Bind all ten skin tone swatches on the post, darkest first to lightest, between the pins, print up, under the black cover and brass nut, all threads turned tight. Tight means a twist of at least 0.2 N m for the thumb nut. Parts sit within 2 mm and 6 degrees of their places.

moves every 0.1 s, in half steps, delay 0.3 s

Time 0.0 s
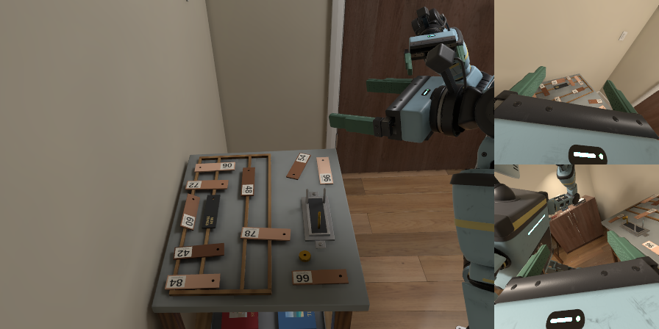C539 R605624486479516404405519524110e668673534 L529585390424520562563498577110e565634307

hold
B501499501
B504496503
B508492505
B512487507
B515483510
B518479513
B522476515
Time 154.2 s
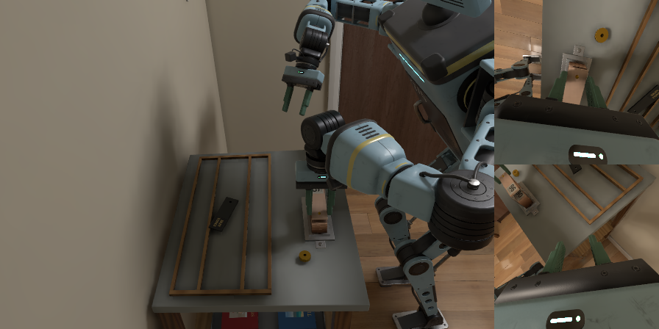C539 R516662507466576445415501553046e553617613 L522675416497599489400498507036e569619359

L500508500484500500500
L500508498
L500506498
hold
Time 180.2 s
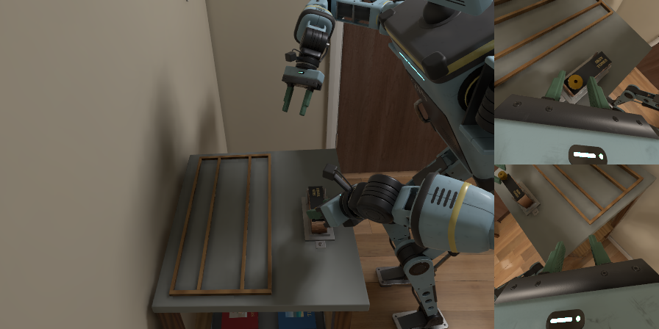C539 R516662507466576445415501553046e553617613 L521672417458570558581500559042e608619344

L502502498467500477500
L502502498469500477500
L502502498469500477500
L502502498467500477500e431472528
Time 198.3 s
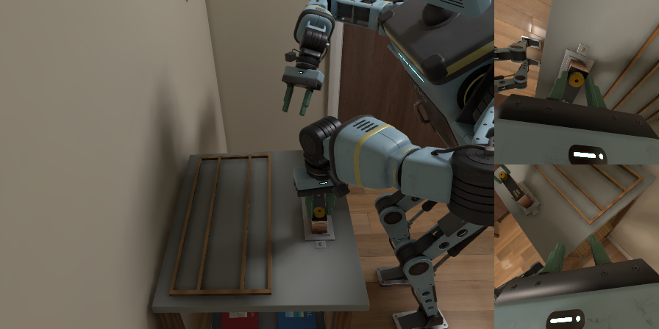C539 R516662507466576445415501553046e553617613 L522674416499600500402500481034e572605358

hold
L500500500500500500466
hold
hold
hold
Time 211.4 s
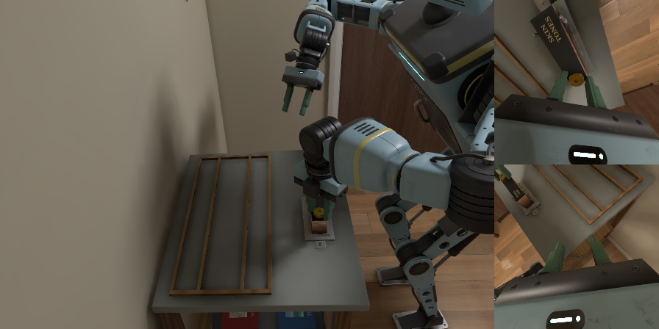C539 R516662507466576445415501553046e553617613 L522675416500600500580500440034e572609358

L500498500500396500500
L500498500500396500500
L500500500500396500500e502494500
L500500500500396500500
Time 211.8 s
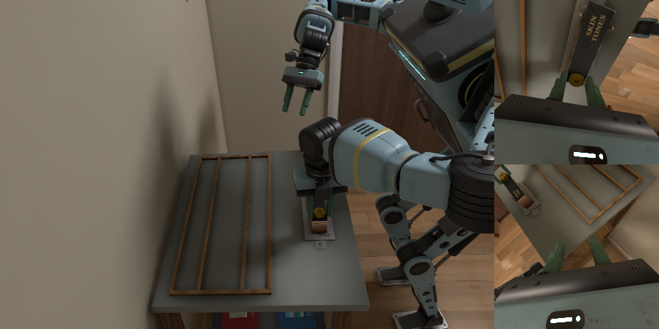C539 R516662507466576445415501553046e553616613 L522675416500600500599500513034e572608358

L500498502500396500500
L500498500498396500500
L500502500498396500500e498494502
L500502500500396500500
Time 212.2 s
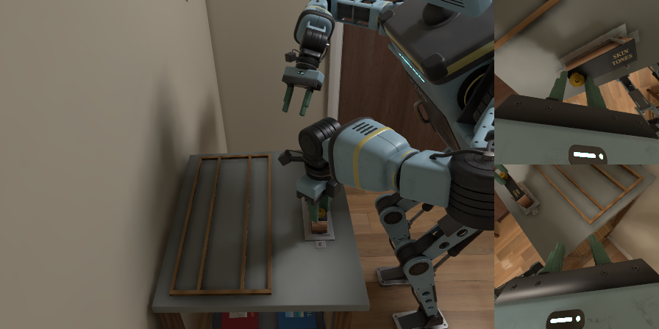C539 R516662507466576445415501553046e553617613 L523675416501600500562499579034e572607358

L500500500500396500500
L500500498500394500500e500500500
L498498500500396500500
L500500500500396500500e500492502
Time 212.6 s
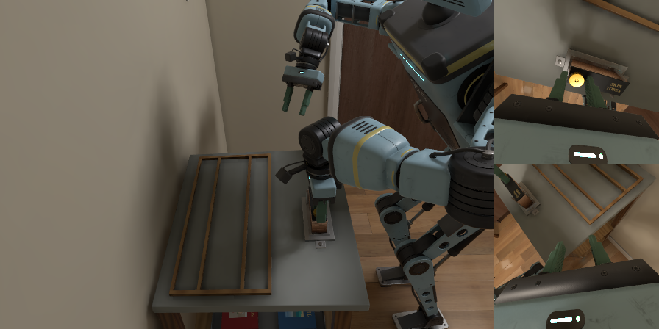C539 R516662507466576445415501553046e553617613 L522675416500600500489500599034e571606358

L502504500500396500500
L500498500500420500500
L500498500500460500500
hold
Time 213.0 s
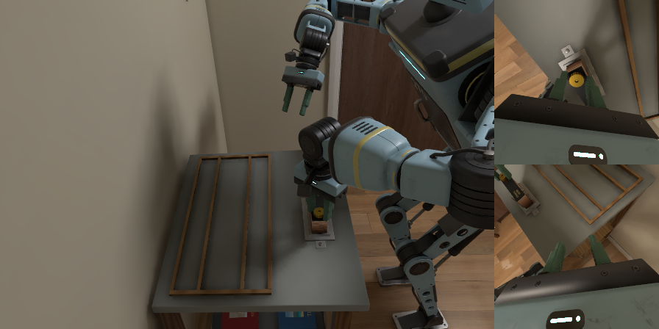C539 R516662507466576445415501553046e553617613 L522675416500600501422500562034e572606358

hold
hold
hold
L500500500500500500466
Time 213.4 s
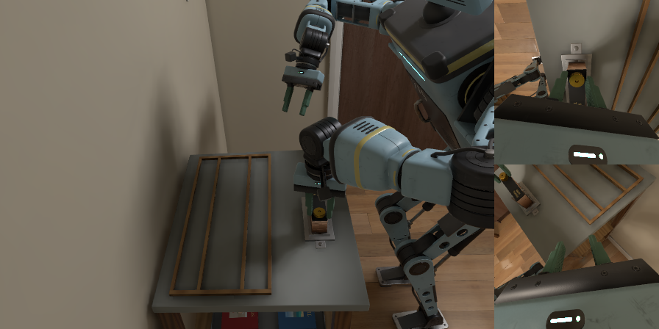C539 R516662507466576445415501553046e553617613 L523675416500600501405500530034e572606358

hold
hold
hold
L500500500500524500500
L500500500500564500500
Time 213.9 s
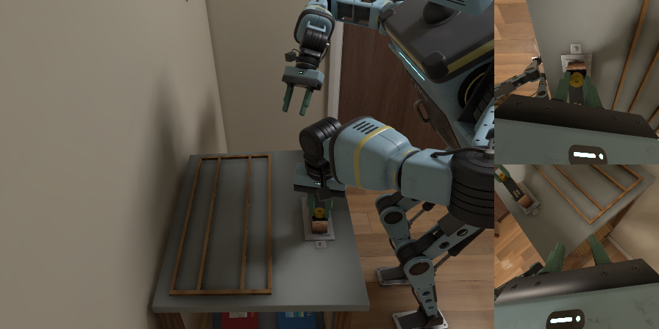C539 R516662507466576445415501553046e553617613 L523675416500600501405500530025e572606358

L500500500500592500500e498500502
L500500500500602500500
L500500500500604500500
L500500500500604500500e500498500
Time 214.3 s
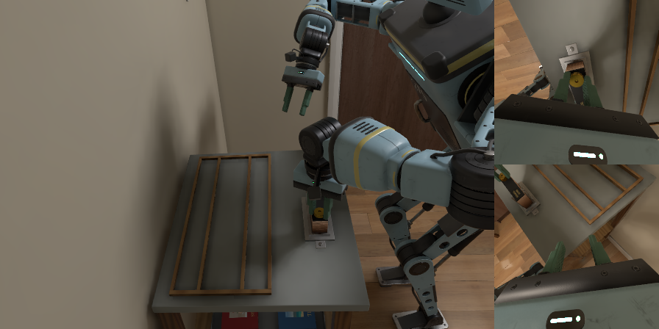C539 R516662507466576445415501553046e553617613 L522675416500600501419500558025e572607358

L500500500500604500500
L500500500500604500500
L500500500500604500500e500500500
L500500500500604500500
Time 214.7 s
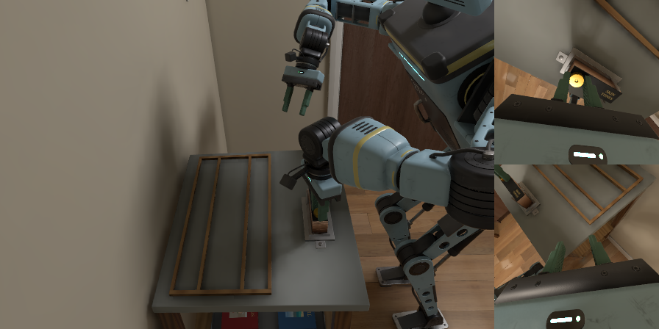C539 R516662507466576445415501553046e553617613 L522675416500600500482500598025e572607358

L500500500500604500500
L500500500500604500500
L500502500500606500500e500502500
L500502500500606498500
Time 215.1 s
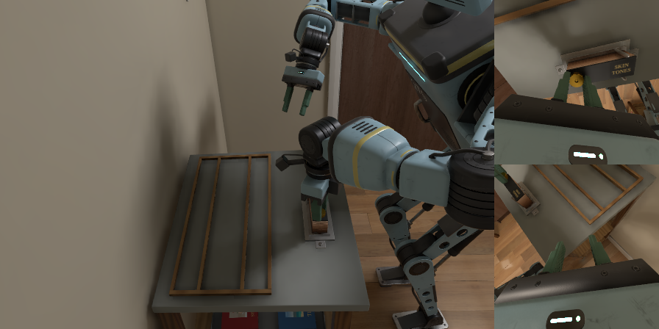C539 R516662507466576445415501553046e553617613 L522675416500600500556500583025e571607359

L500502498500604498500e500498500
L500502498500604500500
L500502500500590500500
L500500500500562498500
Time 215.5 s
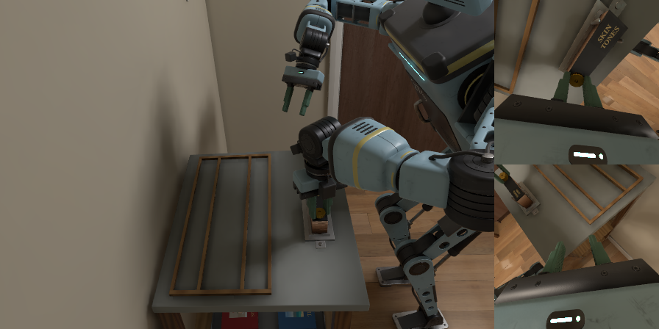C539 R516662507466576445415501553046e553617613 L522675416500600499598500520025e571608358

L500500500500542498500
L500500500500536500500
L500500500500536500500e502492500
L500500500500492500500
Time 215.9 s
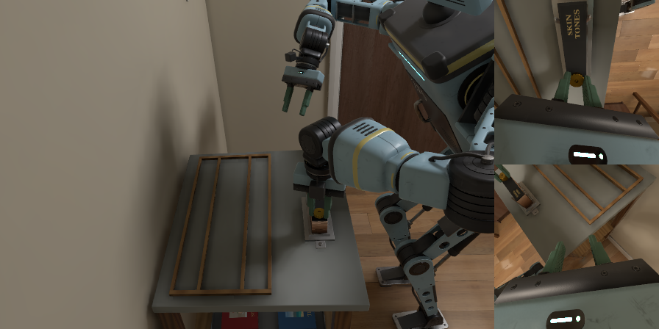C539 R516662507466576445415501553046e553617613 L522675416500600499593500464024e571608358

hold
hold
hold
hold
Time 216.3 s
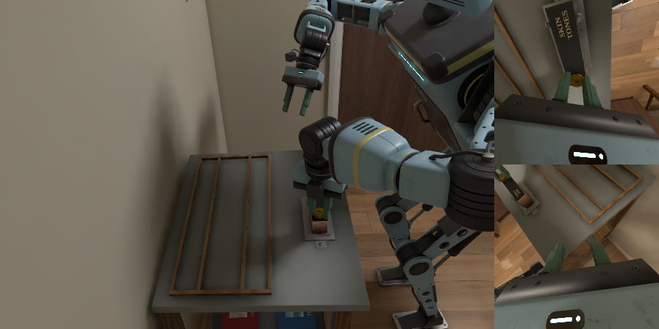C539 R516662507466576445415501553046e553617613 L523675416500600499590500457023e571608358

L498500500500530500500
L498500500500562500500
L500500500500578500500
L500500500500574500500
L500500500500548500500
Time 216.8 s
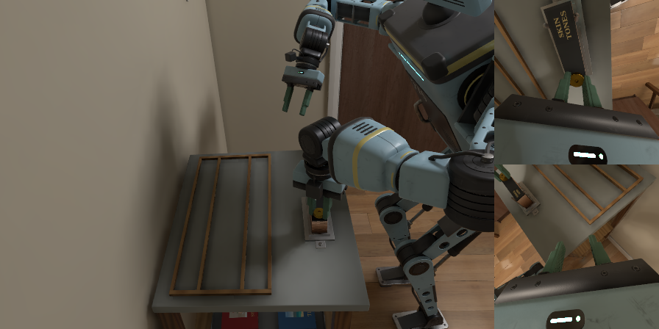C539 R516662507466576445415501553046e553617613 L522675416500600499583499445023e571608358

hold
hold
hold
hold
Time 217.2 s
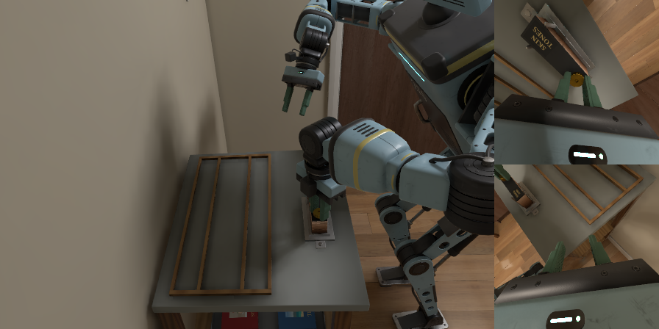C539 R516662507466576445415501553046e553617613 L522675416500600499555500416024e572609358

L500500500500504498537
hold
L500500500500502500500
hold
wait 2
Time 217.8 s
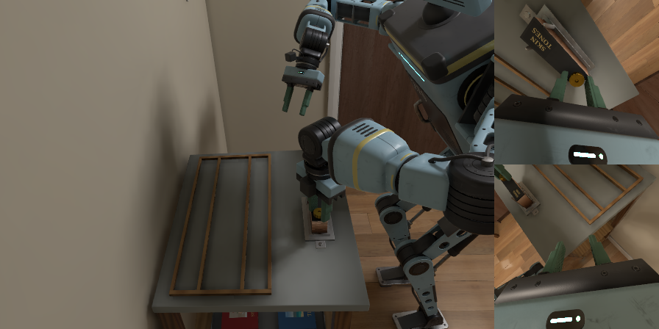C539 R516662507466576445415501553046e553617613 L522675416500600499553499415041e571609358

L500494500
L500482500
L502464500
L506446502
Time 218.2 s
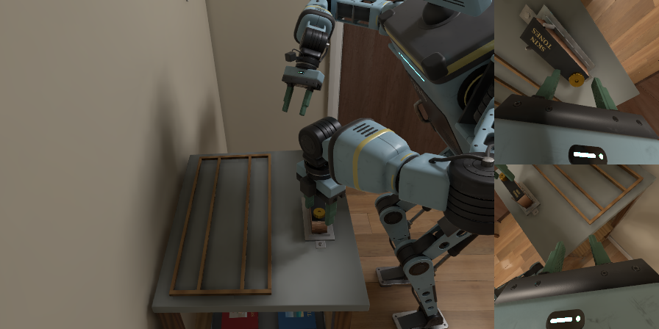C539 R516662507466576445415501553046e553617613 L522675416500600499553499415061e571609358

L512436502
L522430502e516470496
L526436501
L524444501
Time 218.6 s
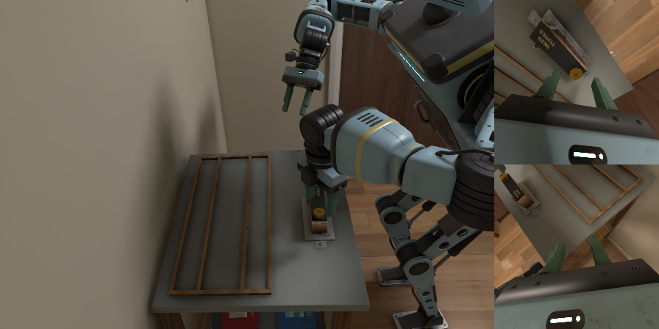C539 R516662507466576445415501553046e553617613 L523666416500600499553500415061e572607358

L520460502
L514472500
L508484500
L504494500
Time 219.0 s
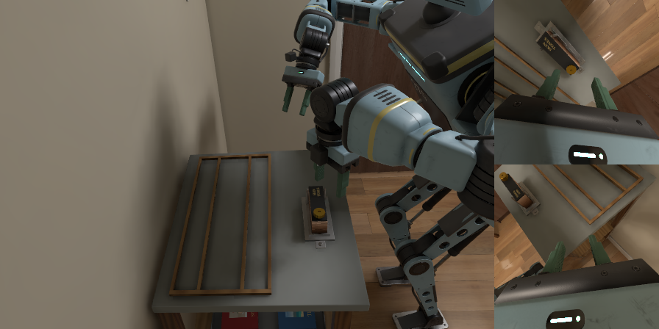C539 R516662507466576444415501553046e553617613 L528653416500600499553500415061e576602357

hold
hold
hold
hold
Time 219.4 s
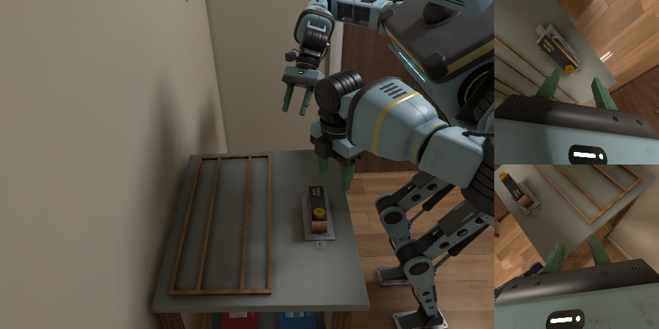C539 R516662507466576445415501553046e553617613 L530650416500600499553499415061e577600356

hold
hold
hold
hold
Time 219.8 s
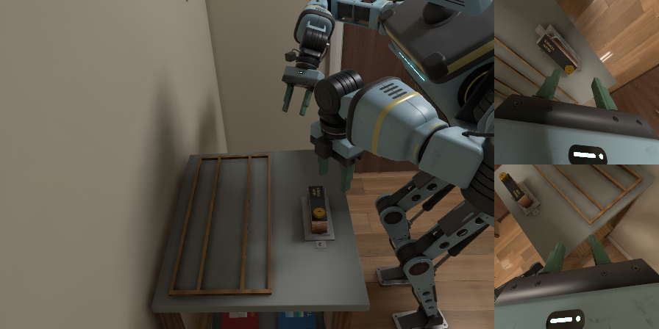C539 R516662507466576445415501553046e553617613 L530650416500600499553499415061e577600356

hold
hold
hold
hold
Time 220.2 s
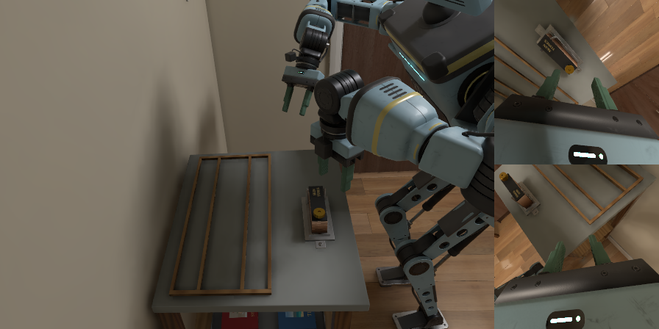C539 R516662507466576445415501553046e553617613 L530650416500600499553499415061e577600356

done
